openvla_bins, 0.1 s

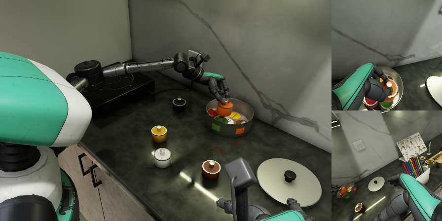R 154 158 441, -3 2 100, 100 5 3, 96, tips 15 -12 123, 21 106 124, 4 106 125, -13 107 122, -28 104 102. L 222 -38 995, 43 90 3, -74 37 -55, 2, tips 16 -34 124, 16 -59 126, 7 -44 64, -11 -42 57, -22 -41 52. Base. Camera 1552, 1 -82 -58

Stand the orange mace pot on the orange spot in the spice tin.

128 128 128 128 128 128 255 128 128 128 128 128 128 128 128 128 128 128 128 128 128 128 139 131 125 128 131 130 0 128 128 128 128 128 128 128 128 128 128 128 128 128 128 128 128 128 128
